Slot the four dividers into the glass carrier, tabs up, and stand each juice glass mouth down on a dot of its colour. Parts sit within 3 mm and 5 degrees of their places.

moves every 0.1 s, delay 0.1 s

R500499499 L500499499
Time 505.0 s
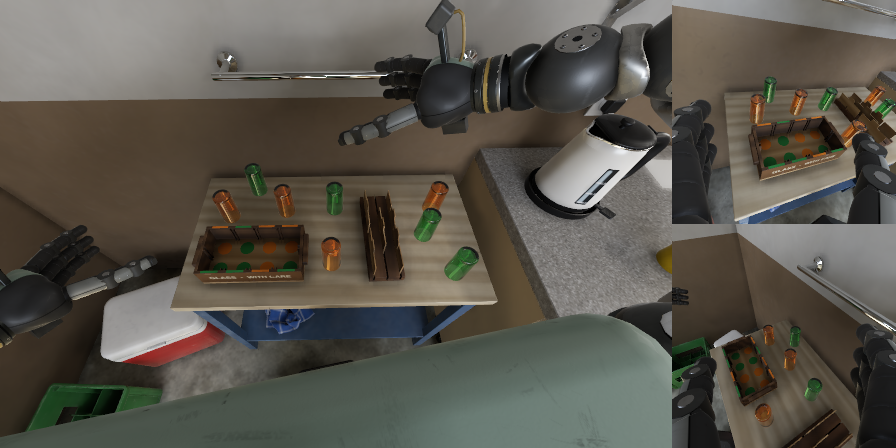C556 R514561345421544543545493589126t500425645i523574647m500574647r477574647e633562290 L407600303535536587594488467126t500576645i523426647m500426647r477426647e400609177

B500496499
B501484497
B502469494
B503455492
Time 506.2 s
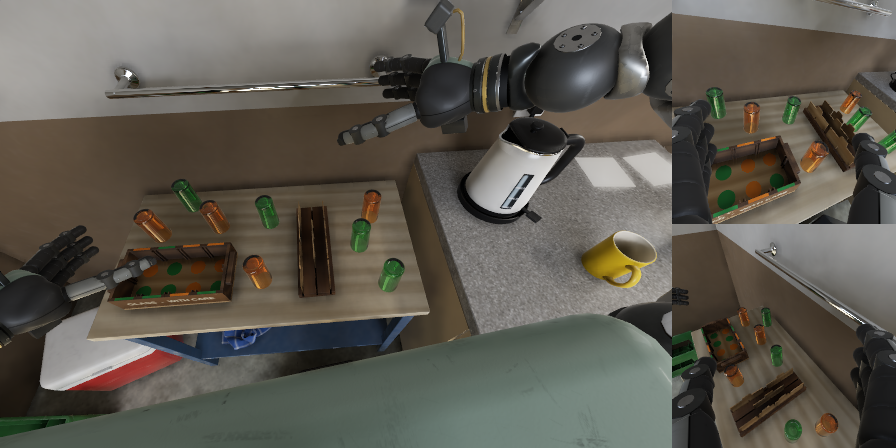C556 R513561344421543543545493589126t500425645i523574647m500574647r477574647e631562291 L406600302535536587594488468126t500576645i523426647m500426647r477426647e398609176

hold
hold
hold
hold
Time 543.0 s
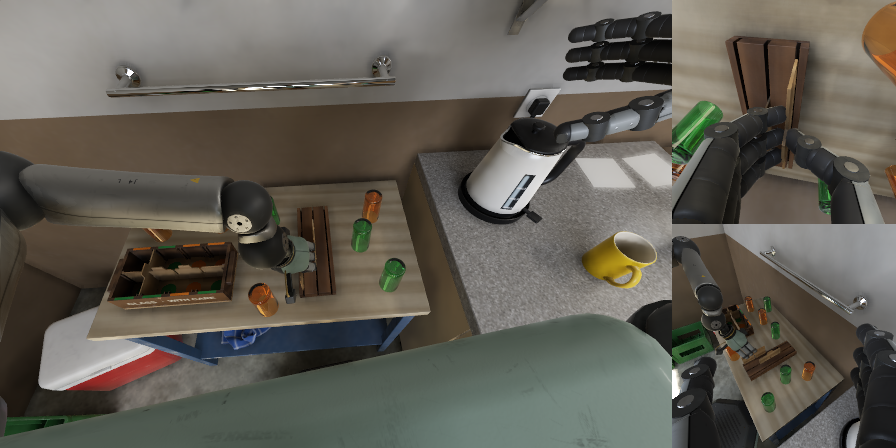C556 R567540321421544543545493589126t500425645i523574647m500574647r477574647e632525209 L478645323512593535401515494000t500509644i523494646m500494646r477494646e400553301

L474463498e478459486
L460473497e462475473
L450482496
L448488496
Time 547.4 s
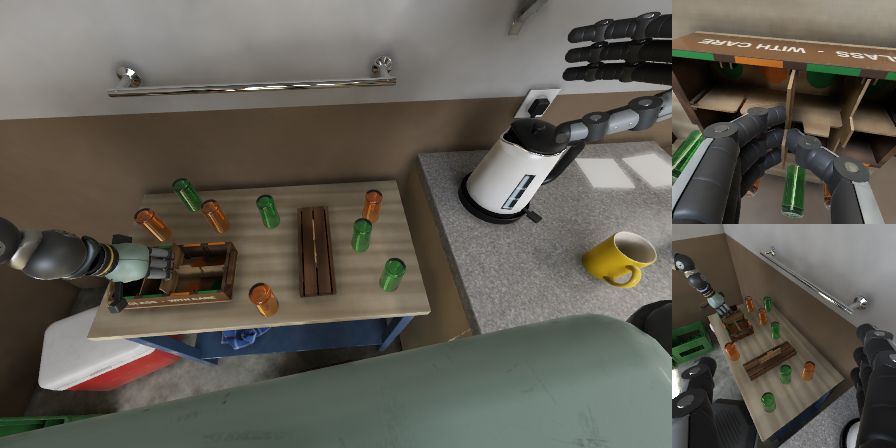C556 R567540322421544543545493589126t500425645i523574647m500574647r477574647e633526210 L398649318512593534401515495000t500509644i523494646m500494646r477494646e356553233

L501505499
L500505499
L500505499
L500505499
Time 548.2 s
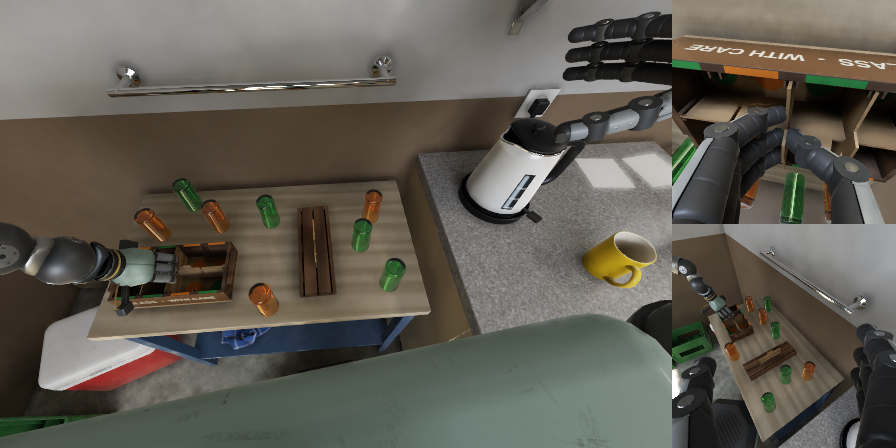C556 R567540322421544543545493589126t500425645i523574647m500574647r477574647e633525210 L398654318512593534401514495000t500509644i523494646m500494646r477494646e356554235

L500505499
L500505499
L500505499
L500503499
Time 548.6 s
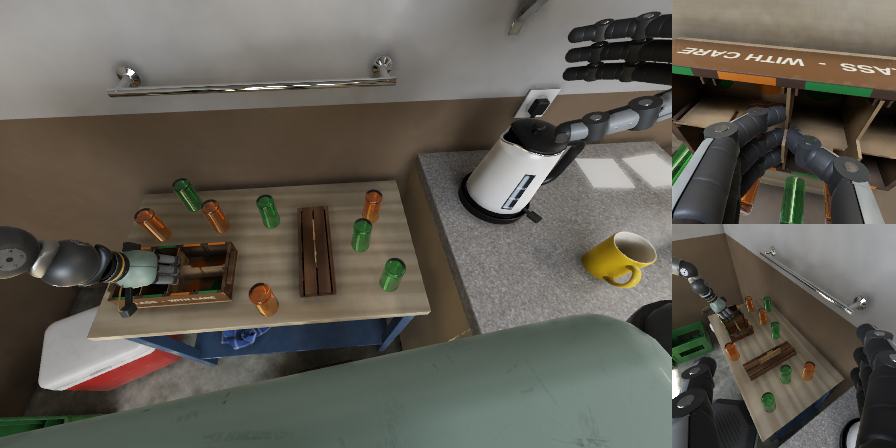C556 R567540322421544543545493589126t500425645i523574647m500574647r477574647e633525210 L398656318512593535401515495000t500509644i523494646m500494646r477494646e356555236

L500499499
hold
hold
Li500513494r500511496
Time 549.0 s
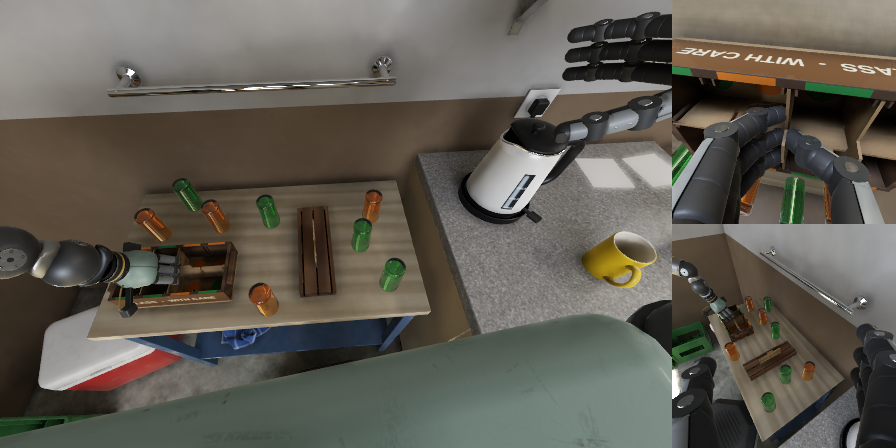C556 R567540322421544543545493589126t500425645i523574647m500574647r477574647e633525210 L398656318512593534401515495000t500509644i523494646m500494646r477494646e356555236

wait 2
L500500499t500481490i500511495m500512495r500509496
Lt500492496i500504498m500505498r500503498
L500501499t500501500i500499500m500499500r500499500
hold
Lt500501500i500499500m500499500r500499500
Lr500499500
Lt500502500i500498500m500498500r500497500
Lt500505500i500494500m500494500r500494500
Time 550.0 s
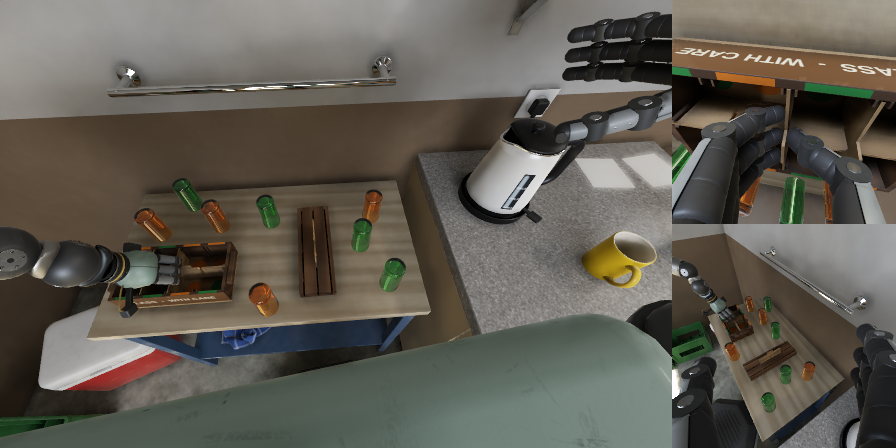C556 R567540322421544543545493589126t500425645i523574647m500574647r477574647e633525210 L398656318512593534401515495002t500511644i523492647m500492647r477492646e356555236

Lt500507500r500493500
L501494499t500503500i500497500m500497500
L501484499t500505500i500495500m500495500r500491501
L506474500t500505501i500494500m500494500r500489501
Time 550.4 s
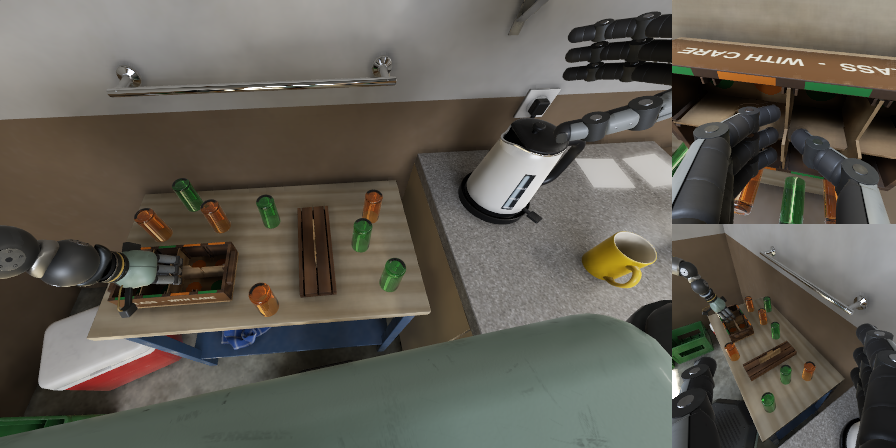C556 R567540322421544543545493589126t500425645i523574647m500574647r477574647e633525210 L398654318512593534401515495012t500516644i523487647m500487647r477485646e356554234

L516469503t500504501r500495501
L529472507t500502500r500499500
L541480512r500502500
L548487514e510495545
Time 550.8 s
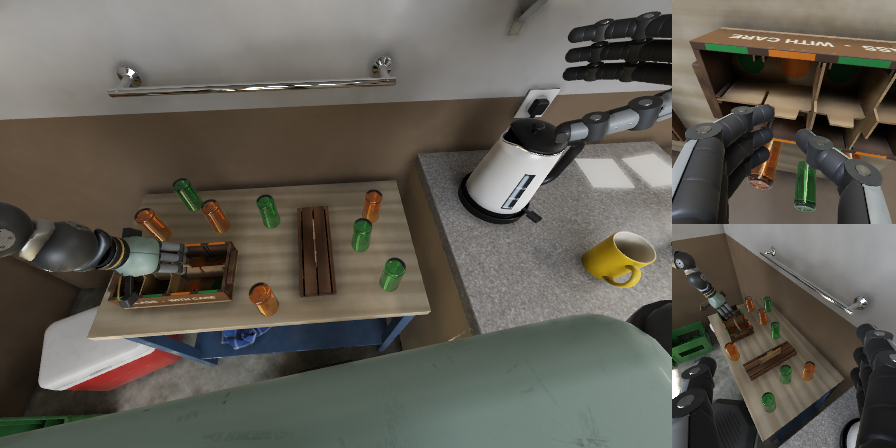C556 R567540322421544543545493589126t500425645i523574647m500574647r477574647e633525210 L409643321512593535401515495021t500520645i523482647m500482647r477480647e357552242

L552492513e514494551
Re500499500 L553495512e519497553
L553497512500500501500e524499556
L552498513
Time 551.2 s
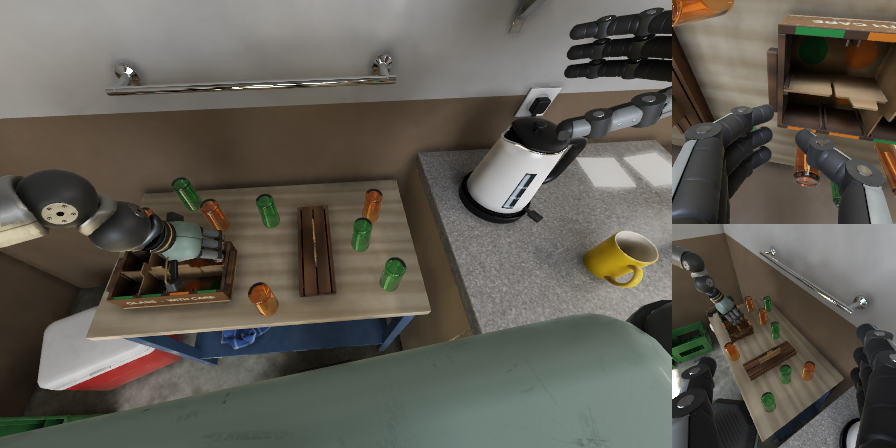C556 R567540321421544543545493589126t500425645i523574647m500574647r477574647e633525210 L432640327512593534401514495021t500520645i523482647m500481647r477481647e365550264

L552501512
L552501513
L553503513
L552504512e543502543
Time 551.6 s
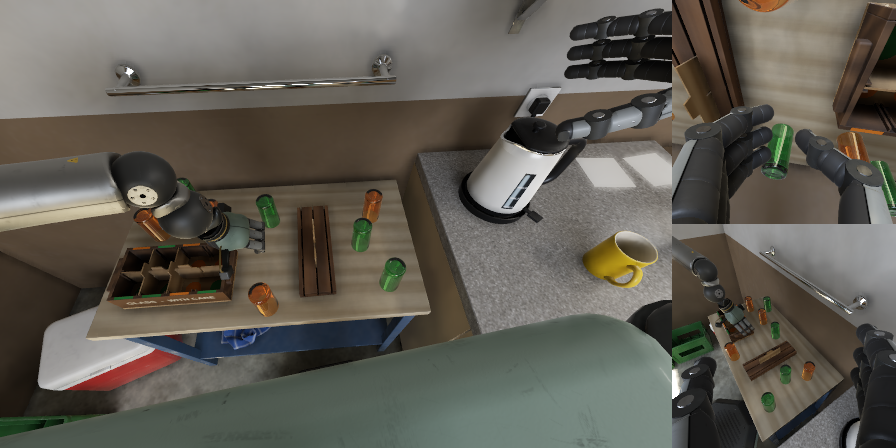C556 R567540321421544543545493589126t500425645i523574647m500574647r477574647e633525209 L454641333511593534401514495021t500520645i523482647m500481647r477481647e380551286

L551505512501500500500e545501539
L551507512
L551510512
L544511511
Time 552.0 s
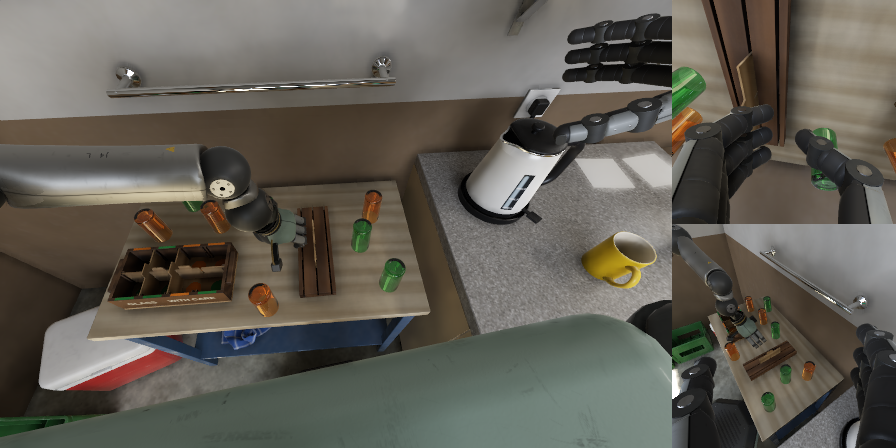C556 R567541321421544543545493589126t500425645i523574647m500574647r477574647e632526209 L476645339511593534401514495021t500520645i523482647m500481647r477481647e400555301

L532513507
L519511503
L507505500
hold
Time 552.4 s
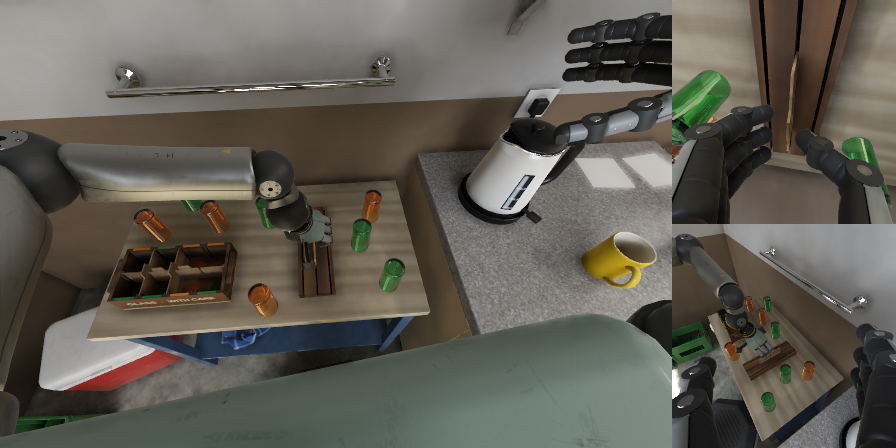C556 R567541321421544543545493589126t500425645i523574647m500574647r477574647e632526209 L486649341511593534401514495021t500520645i523482647m500481647r477481647e410559305

hold
L499500499
L499502499t500498500i500503500m500504500r500503500
L498508499t500496500i500505500m500506500r500505500
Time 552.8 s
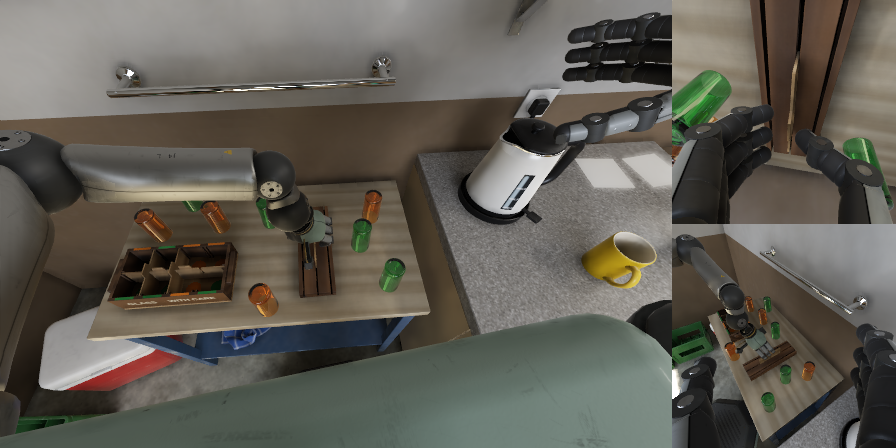C556 R567541321421544543545493589126t500425645i523574647m500574647r477574647e632526209 L486650341511593535401514495020t500520645i523482647m500482647r477482647e410559305

L497512499501499500500i500505500r500505500
L497513499t500496500i500505500m500506500r500505500e501505500
L498510499t500496500i500505500m500506500r500505500
L500506499t500496500i500505500m500506500r500505500
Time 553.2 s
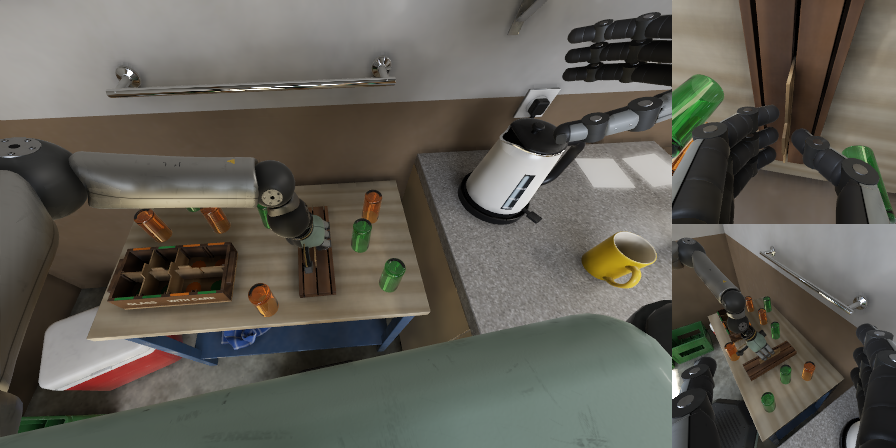C556 R567540321421544543545493589126t500425645i523574647m500574647r477574647e632526209 L486655341511593535401514494009t500515645i523488647m500489647r477488647e410561305

L500502499t500496501i500505500m500506500r500505500
Lt500496501i500505500m500505500r500505500
Lt500495500i500505500r500505500
Lt500499500i500502500r500502500
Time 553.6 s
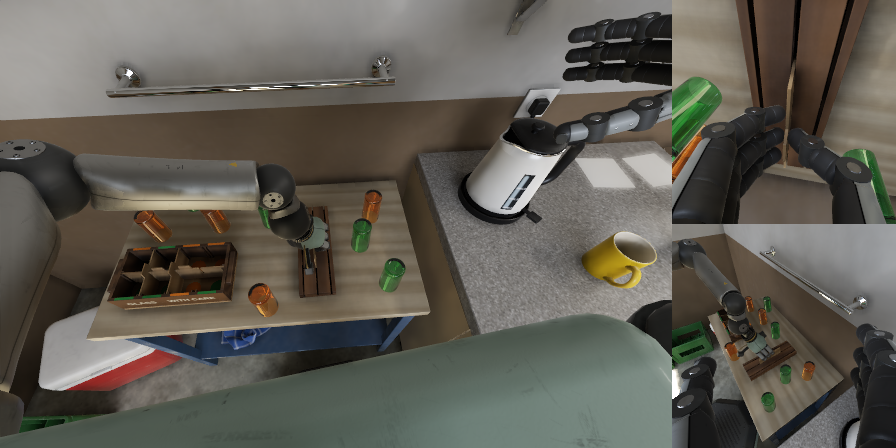C556 R567540321421544543545493589126t500425645i523574647m500574647r477574647e632526209 L486656341511593535401514494000t500512646i523493647m500494648r477493647e410562305

Lt500491496i500504498m500506497r500504498
Lt500482490i500509495m500511494r500508495
Lt500475485i500513493m500515492r500512494
Li500512494
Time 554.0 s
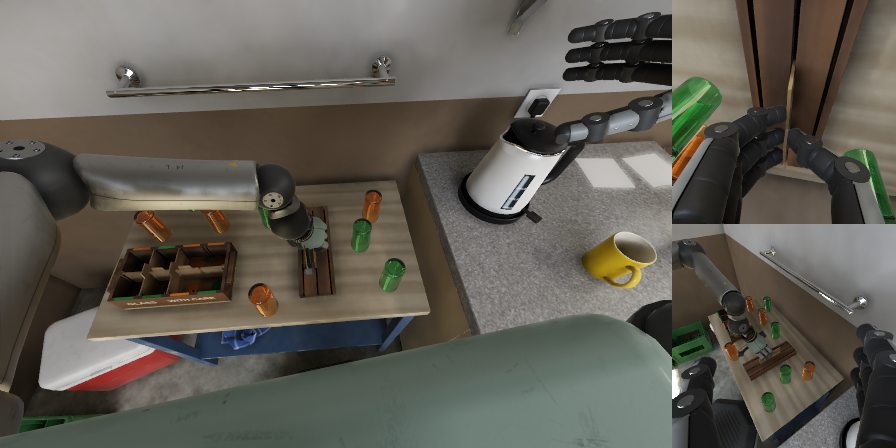C556 R567540321421544543545493589126t500425645i523574647m500574647r477574647e632526209 L486656341511593535401514494000t500510644i523495646m500495647r477495646e410562305

Lt500476486m500515493
hold
Li500512494
L499496499
L499489499
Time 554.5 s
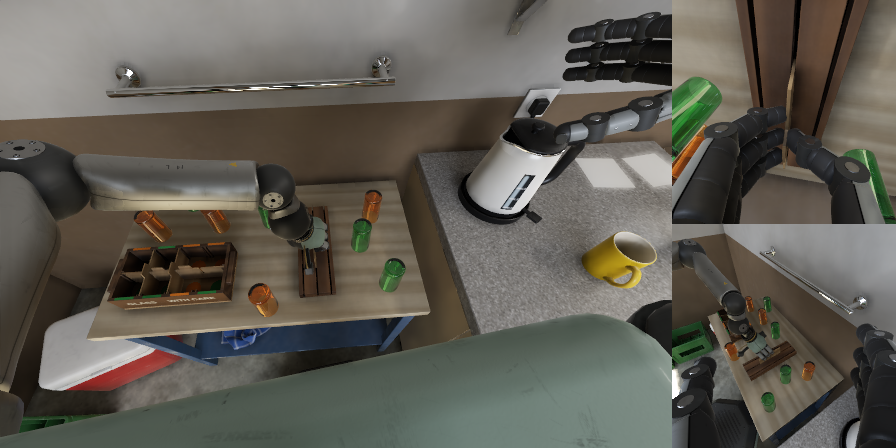C556 R567540321421544543545493589126t500425645i523574647m500574647r477574647e632526209 L486656341511593535401514494000t500510644i523495646m500495647r477495646e410561305

L497482499
L491478497
L480478493
L465479489
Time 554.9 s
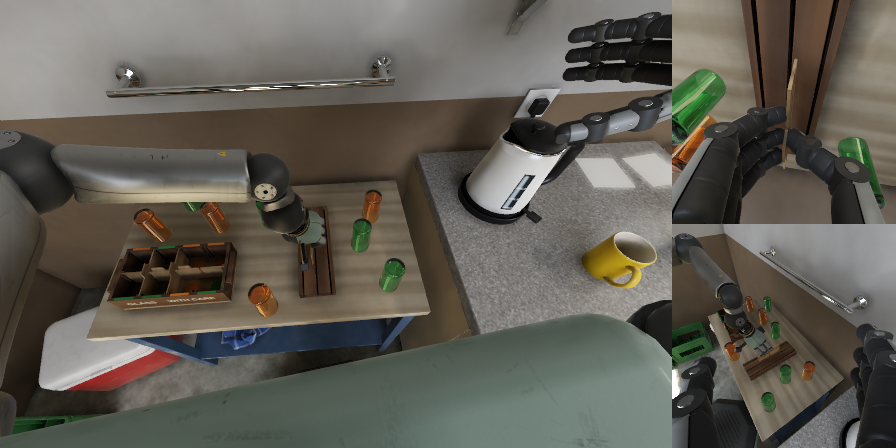C556 R567541321421544543545493589126t500425645i523574647m500574647r477574647e632526209 L483648341511593535401514494000t500510644i523495646m500495647r477495646e407558304

L455481486499501500500
L450484485e455486472
L450486485e456487468
L449488484e456491462
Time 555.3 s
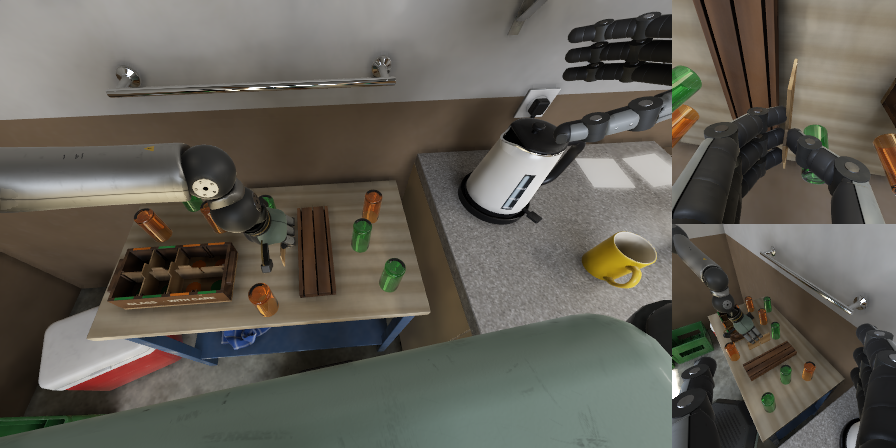C556 R567540321421544543545493589126t500425645i523574647m500574647r477574647e632526209 L462640334511593535401514495000t500510644i523495646m500495647r477495646e386551291

L449490484e457494458
L449491485e459495452
Re501499501 L449493484500501500500e463497449
L448495484e467498448
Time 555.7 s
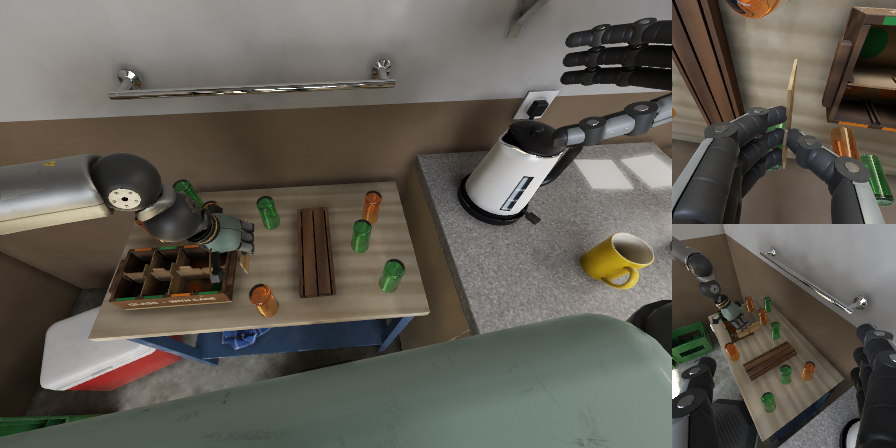C556 R567542321421544543545493589126t500425645i523574647m500574647r477574647e633526209 L440638328511593535401514496000t500510644i523495646m500495647r477495646e368550271

L449497484e472502446
L449496485e477502445
L455502486e483503453
L467507489e490505466
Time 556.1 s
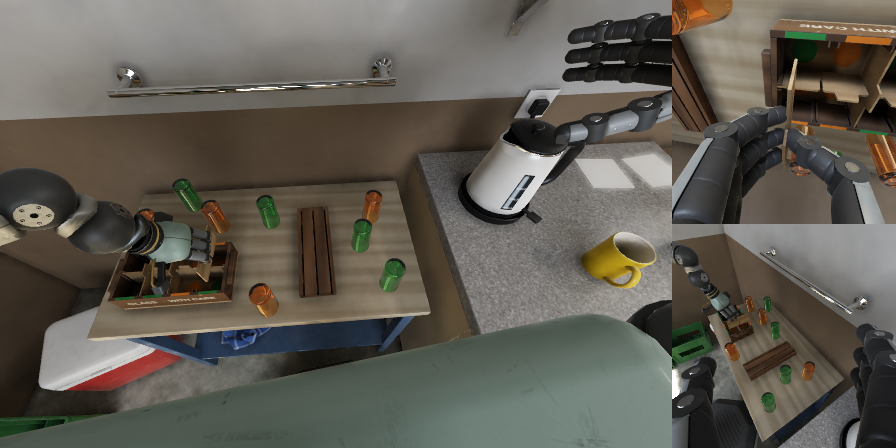C556 R567540321421544543545493589126t500425645i523574647m500574647r477574647e633526210 L419636322512593535401514496000t500510644i523495646m500495647r477495646e359549248

L479508493500500500500e495501480
L491506497e499500492
Le499500499
hold
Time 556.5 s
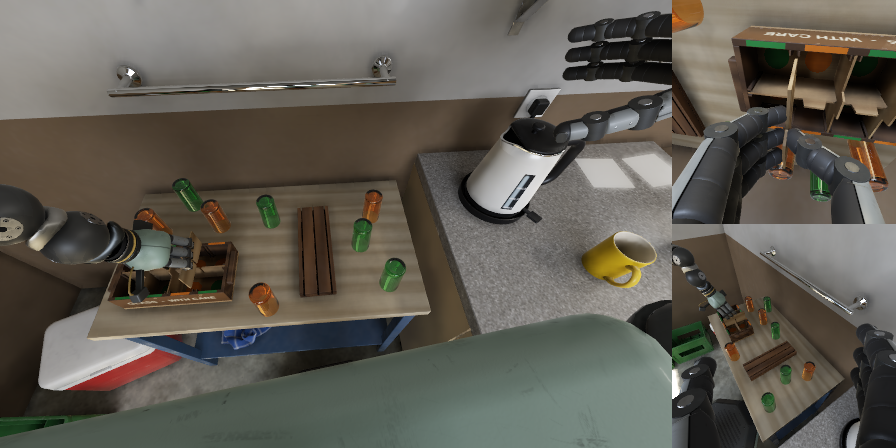C556 R567540322421544543545493589126t500425645i523574647m500574647r477574647e633526210 L413638320512593535401514496000t500510644i523495646m500495647r477495646e357550243

hold
L501499498501500500500
L503500497503500501500
L504501495504500501500
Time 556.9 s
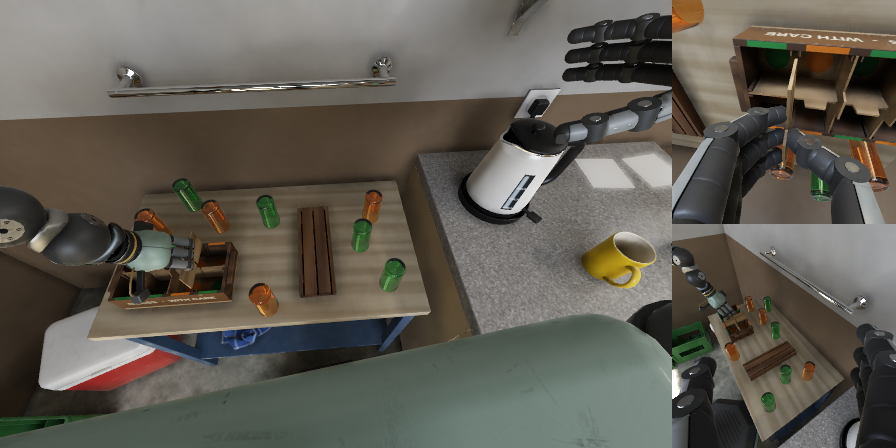C556 R567541321421544543545493589126t500425645i523574647m500574647r477574647e633526210 L414639320511592537401513496000t500510644i523495646m500495647r477495646e357551242

L503502495505500501500
L500503496505499501500
L500504497
L500504498501500500500
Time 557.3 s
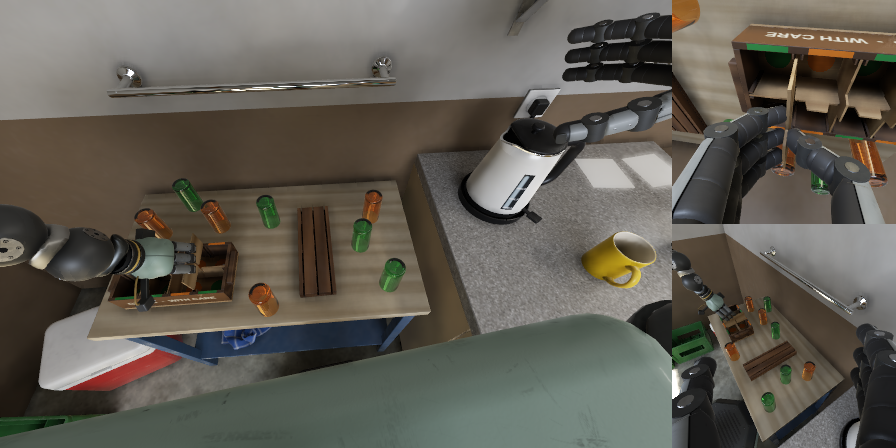C556 R567541322421544543545493589126t500425645i523574647m500574647r477574647e633526210 L414640319510590542401512496000t500510644i523495646m500495647r477495646e357552239

L500504497
L500504497
L500503499498500499500
L500504501495500499500
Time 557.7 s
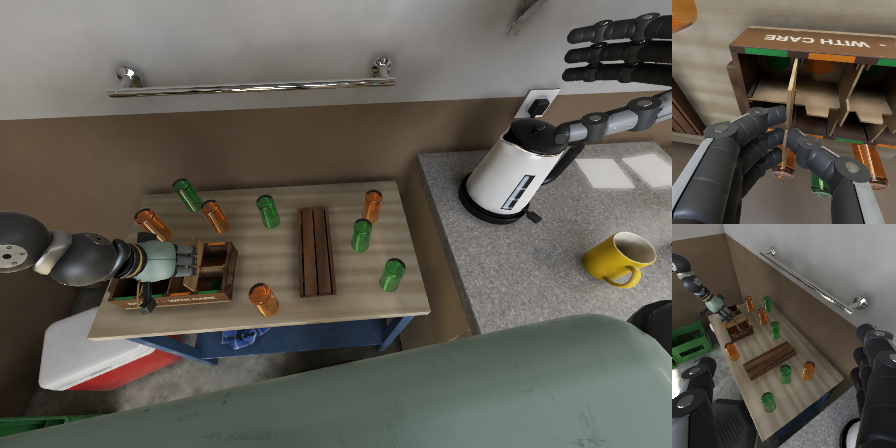C556 R567541322421544543545493589126t500425645i523574647m500574647r477574647e633526210 L414642319510590541401513497000t500509644i523495646m500495647r477494646e356553239

L500505501495500500500t500477487i500511495m500516492
L500505502496500500500
L500504502497500500500
L500504501
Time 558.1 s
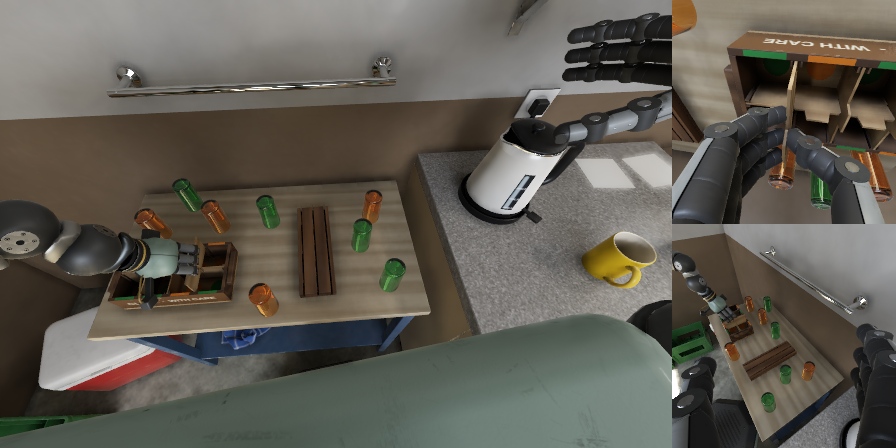C556 R567541322421544543545493589126t500425645i523574647m500574647r477574647e633526210 L414644319510593535401513496000t500509644i523495646m500495647r477495646e358552244

L499505499
L500505499
L500505499
L500505499
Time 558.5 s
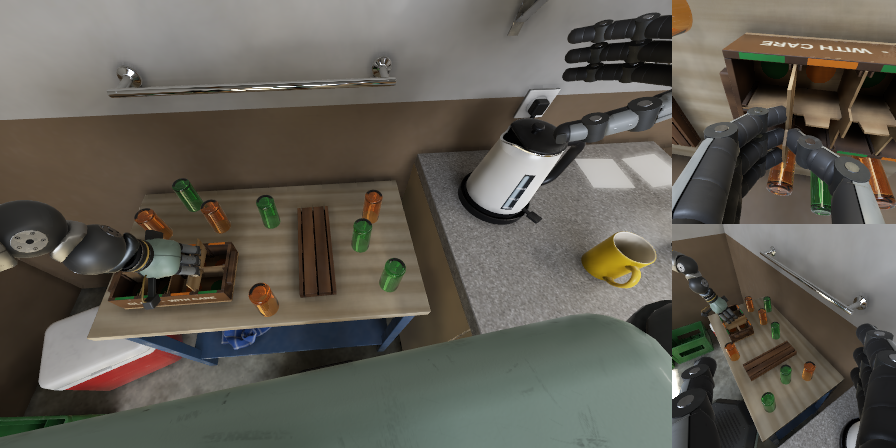C556 R567541321421544543545493589126t500425645i523574647m500574647r477574647e633526210 L414646320510593535401513496000t500509644i523495646m500495647r477495646e358553245

L500505499
L500505499
L500505499
L500505498
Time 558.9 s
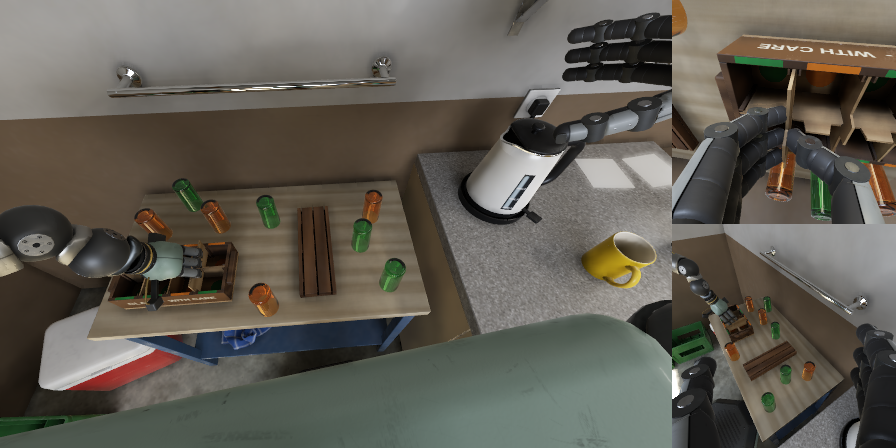C556 R567541322421544543545493589126t500425645i523574647m500574647r477574647e633526210 L414649320510593535401513496000t500509644i523495646m500495647r477495646e358554245

L500505498
L500505499
L500505499
L500505499
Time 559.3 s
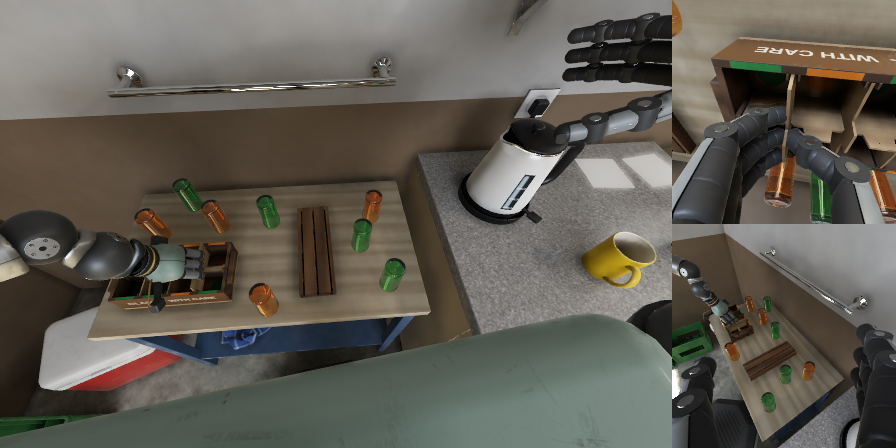C556 R567541322421544543545493589126t500425645i523574647m500574647r477574647e633526210 L414651320510593535401513496000t500509644i523495646m500495647r477495646e358555245

L500505499
L500505499
L500505499
L500505499
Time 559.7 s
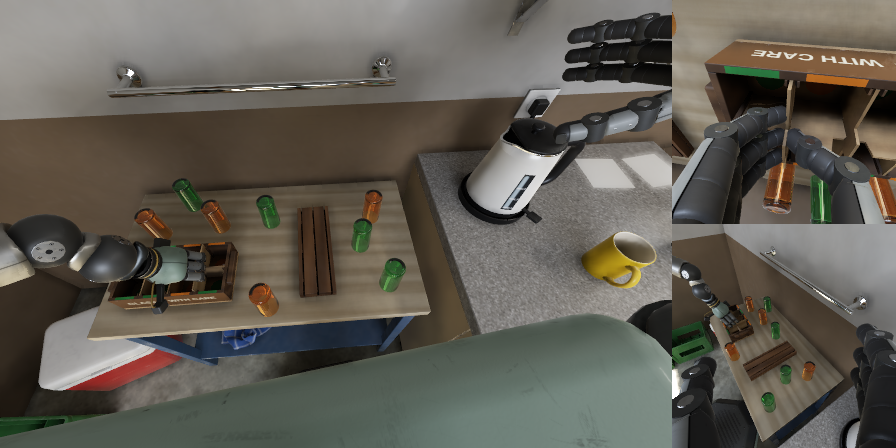C556 R567541321421544543545493589126t500425645i523574647m500574647r477574647e633526210 L414654320510593535401513496000t500509644i523495646m500495647r477495646e358556246

L500505499
L500505499
L500505498
L500504498
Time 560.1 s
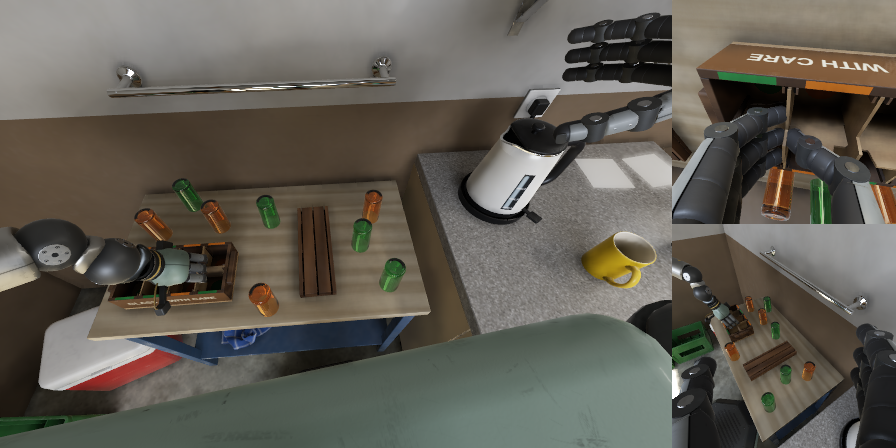C556 R567541321421544543545493589126t500425645i523574647m500574647r477574647e633526210 L414656320510593535401513496000t500509644i523495646m500495647r477495646e358557246

hold
L500499499
hold
hold
